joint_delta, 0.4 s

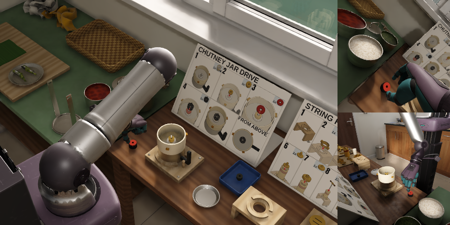R joints -12 78 34 102 39 -47 -49, 447 306 58, 0 -1 -100, 95 32 0, 22, tips 15 21 124, 15 72 126, 6 43 75, -10 40 66, -21 40 59. Torso joints 821. Base. Camera -172 -655 1313, 45 55 -71, 77 -64 0

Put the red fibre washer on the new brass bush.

R492548486464466498517501t500499500i500500500m500500500r500500500l500500499 B500500500
